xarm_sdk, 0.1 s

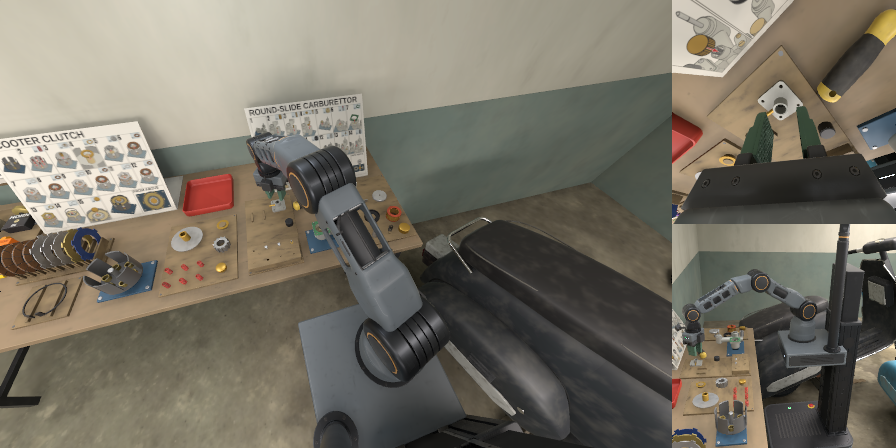R 612 181 64, 0 0 -100, -50 -87 0, 32. Base. Head -17 54. Camera 11 145 650, 57 -17 -80, -29 -96 0
arm.set_servo_cartesian([612.2, 180.6, 63.8, 179.9, 0.1, -30.1])
arm.set_gripper_position(286)
base.move(0.0, 0.0, 0.0)
head.move(-16.9, 53.5)

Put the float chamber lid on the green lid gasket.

arm.set_servo_cartesian([618.8, 184.9, 52.5, 180.4, -0.2, -31.0])
